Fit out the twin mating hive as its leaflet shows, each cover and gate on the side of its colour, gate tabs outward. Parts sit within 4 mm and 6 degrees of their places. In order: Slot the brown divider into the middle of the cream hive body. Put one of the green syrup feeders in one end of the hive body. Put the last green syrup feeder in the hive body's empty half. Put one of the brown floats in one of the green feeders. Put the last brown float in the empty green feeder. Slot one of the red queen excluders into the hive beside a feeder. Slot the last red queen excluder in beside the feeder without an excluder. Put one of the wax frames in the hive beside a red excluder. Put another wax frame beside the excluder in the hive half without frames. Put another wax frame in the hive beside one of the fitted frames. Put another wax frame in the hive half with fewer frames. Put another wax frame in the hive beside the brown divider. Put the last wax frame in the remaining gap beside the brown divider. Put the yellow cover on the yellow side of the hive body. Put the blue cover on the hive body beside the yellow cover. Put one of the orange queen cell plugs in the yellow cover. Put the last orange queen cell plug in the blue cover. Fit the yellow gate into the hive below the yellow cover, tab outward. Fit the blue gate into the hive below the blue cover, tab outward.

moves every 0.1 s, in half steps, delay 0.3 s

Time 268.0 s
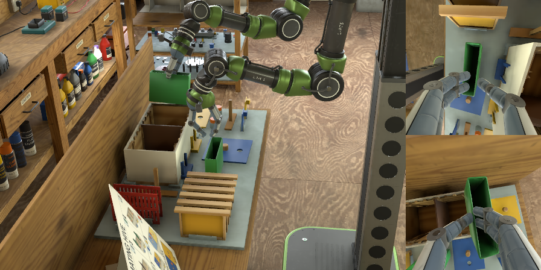C530 R468700718462591514526496597000t500493644i512507646m488507646e574671753 L500725656516598490403517516012t500515645i512486646m488486646e593686660

R504512501499498502500 L502514501499502502500
R504526501500496503500 L502534501
R506534502 L503554500
R506528502 L503562500
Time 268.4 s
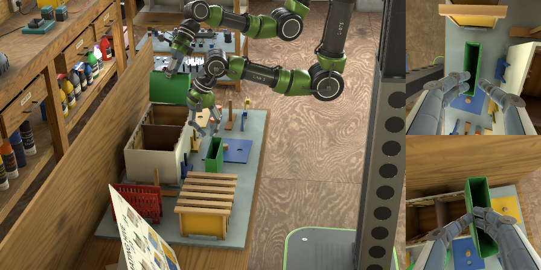C530 R468700718462591514526496597000t500492645i512507646m488507646e574671753 L500725656516598490403517516012t500515645i512486646m488486646e593686660

R507518501 L503556500
R508508499498500499500 L503542500
R506504500498500496500 L502522501
R500502503498500493500
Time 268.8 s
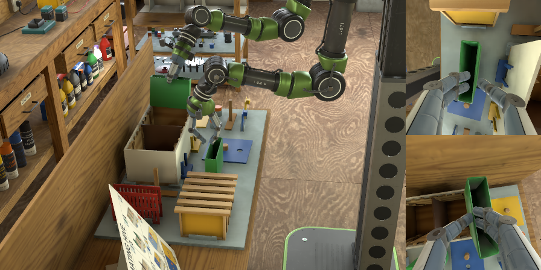C530 R469705718461591513524496597000t500492645i512507646m488507646e576672754 L500734656516598490403517516012t500515645i512486646m488486646e595686661

R493504505498500490500 L502500501
R491504508498500490500
R495502509501500493500
R498500509503500497500
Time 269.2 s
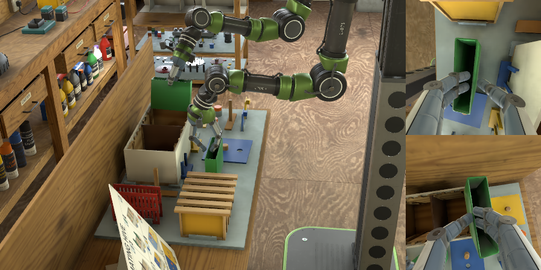C530 R469707718463592513524496597000t500492645i512507646m488507646e574671754 L500738656515598490403517516012t500515645i512486646m488486646e595686661

R500502503508500499500
R501506496511500499500
R500512487515500497500
R499518483518500497500
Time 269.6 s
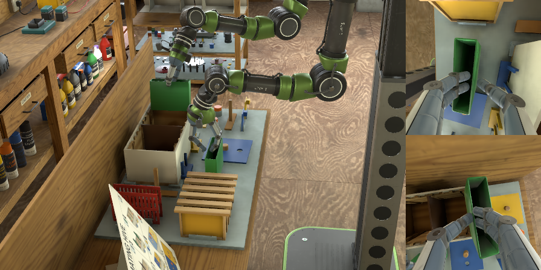C530 R467708719467594513524495597000t500492645i512507646m488507646e572670754 L500738656515598490403517516012t500515645i512486646m488486646e595686661

R498522480518500497500
R499524483515500497500
R502516488
hold
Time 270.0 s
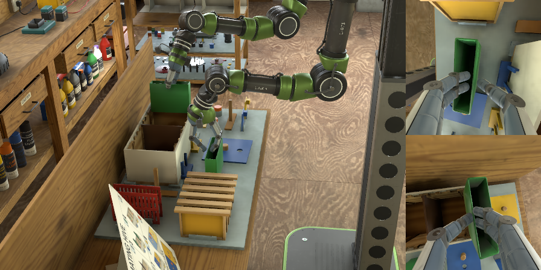C530 R467710717469592522524485596000t500492645i512507646m488507646e570667750 L500738656515598490403517516012t500515645i512486646m488486646e595686661

hold
hold
hold
R501514498503500500500
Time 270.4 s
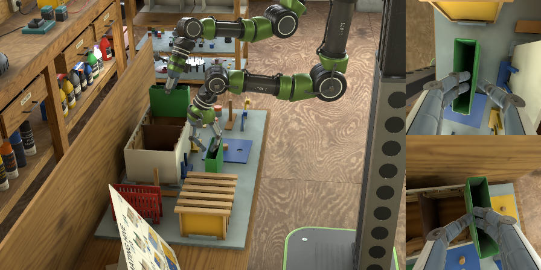C530 R467713715470591527524480595000t500492645i512507646m488507646e569666748 L500738656515598490403517516012t500515645i512486646m488486646e595686661

R501532496506500500500
R501558496
R503574497
R503582500i500483491
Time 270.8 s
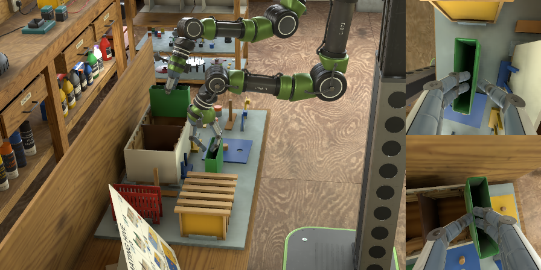C530 R467715715470591528524479595000t500492645i512507646m488507646e568666748 L500738656515598490403517516012t500515645i512486646m488486646e595686661

R504578501
R503562503
R503542503
R503520503
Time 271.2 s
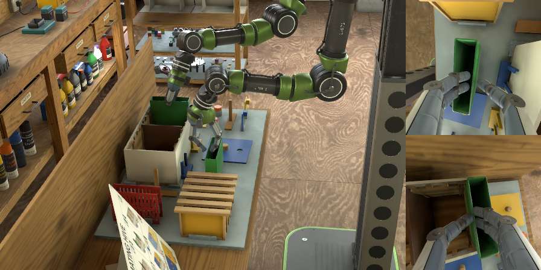C530 R466728714470591529524477594000t500492645i512507646m488507646e567665747 L500738656515598490403517516012t500515645i512486646m488486646e595686661

hold
hold
hold
Rt500514494i500487494m500489495 Lt500497500i500503500m500503500
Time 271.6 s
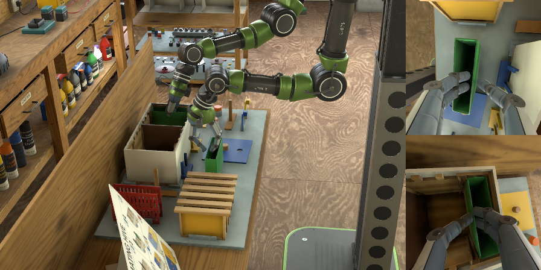C530 R466736714470591529524477595000t500492645i512507646m488507646e567664747 L500738656515598490403517516012t500515645i512486646m488486646e595686661

Rt500505498i500495498m500496498 Lt500496500m500504500
Rt500499500i500501500m500501500 L504498501500502500500t500496500i500504500
Rt500498500i500502500m500502500 Lt500496500i500504500m500504500
R503490500t500497500i500503500m500503500 Lt500496500i500504500m500504500
R503480500t500496500i500504500m500504500 L502494501t500496500i500504500m500504500
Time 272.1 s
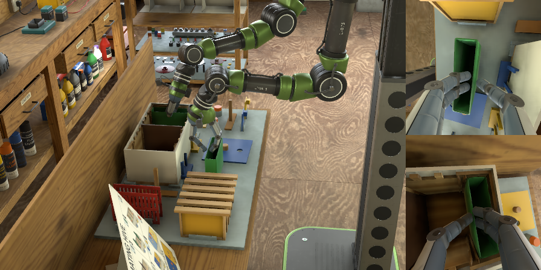C530 R466736714470591529524478595000t500492645i512507646m488507646e567664747 L500738656515598490403517516007t500512645i512488646m488489646e595686661

R503468500t500491500i500509500m500509500 L502476501t500501500i500504500m500504500
R503460503 L502452501t500497498i500502499m500502499
R503454503 L502418501t500488494i500508496m500508496
R503452503 L504394501t500480490i500513494m500513494
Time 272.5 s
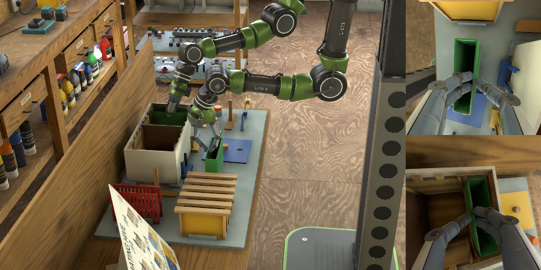C530 R466734714470591529524478595007t500487645i512511647m488511646e567665747 L500738656515598490403517517001t500510646i512491647m488492647e595686660

R503458503 L500376500500504500500t500480489i500515492m500515492
R503468503 L494374500500510500500t500481490
L476386501500528503500
R502492501 L457408498500548506500
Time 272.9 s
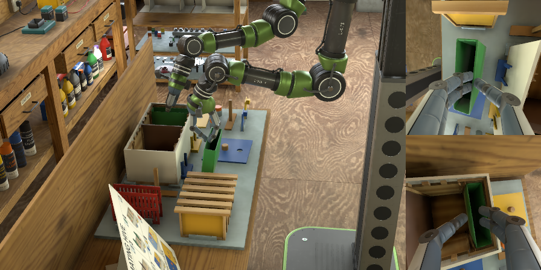C530 R467726714470591529524478595020t500481645i512518647m488518646e568666747 L500724655515598490403516517000t500508644i512493646m488493646e593686660

L442436498499564507500
L433460496501572508500
L432474497504574508500
L431478494505576510500
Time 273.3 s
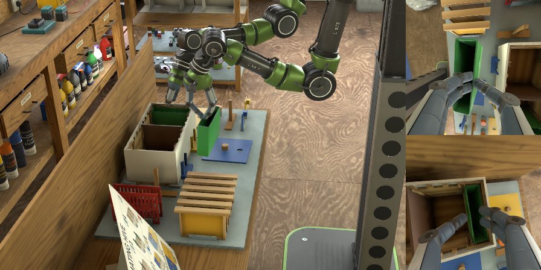C530 R467723714470591529524478595020t500481645i512518647m488518646e568666747 L495705655510599487408514536000t500507644i512493646m488493646e582684660

L430476496505576510500
L431476494505576510500
L430476496506576508500
L431478494508576509500
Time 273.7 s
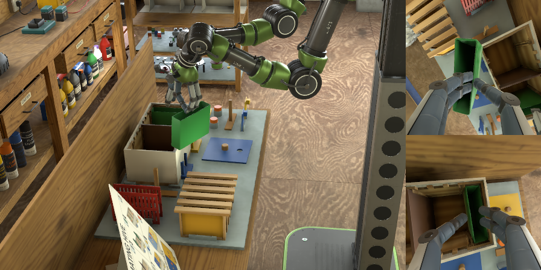C530 R466723714470591529524478595020t500481645i512518647m488518646e568666747 L482701654499599487433509574000t500507644i512493646m488493646e570680657

L433478496506572518500
L437482494505570525500
L443494496503566521500
L449508496504558511500
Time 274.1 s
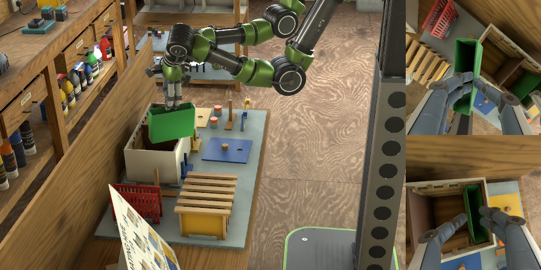C530 R466723714470591529524478595020t500481645i512518647m488518646e568666747 L469697653489599494474503596000t500507644i512493646m488493646e557674652

L464518499502540494500
L482522500503520481500
L495514503501506483500
hold
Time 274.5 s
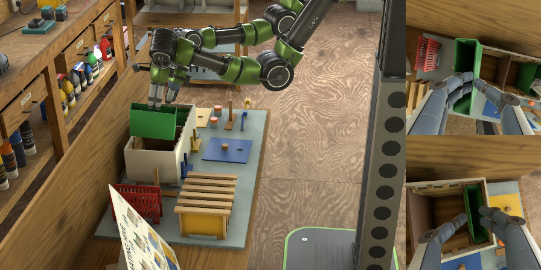C530 R467723714470591529524478595020t500481645i512518647m488518646e568666747 L458697652478597503512500599000t500507644i512493646m488493646e548668649

L504498501
hold
Lt500483491i500515493m500515493
L503498503
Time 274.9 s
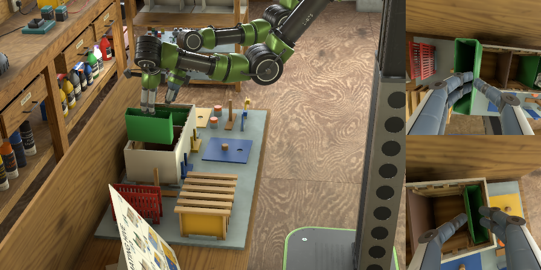C530 R466723714470591529524478595020t500481645i512518647m488518646e568666747 L456700652486599505517497599000t500507644i512493646m488493646e544664649

hold
hold
hold
hold
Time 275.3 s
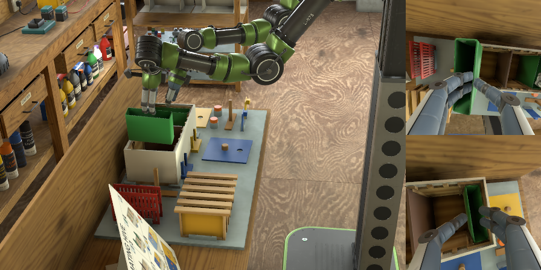C530 R467723714470591529524478595020t500481645i512518647m488518646e568666747 L456700652486599505517497599000t500507644i512493646m488493646e544664649

hold
L505502504496500502500
L505506504492500504500
L503514505492500504500
L503516503
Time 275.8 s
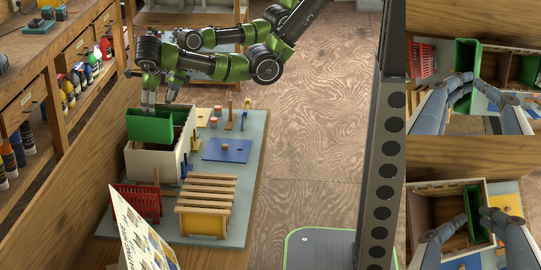C530 R467723714470591529524478595020t500481645i512518647m488518646e568666747 L456700652486599505517498599000t500507644i512493646m488493646e544665649

L503520503
L504522501
L507516501
L510510501498500499500
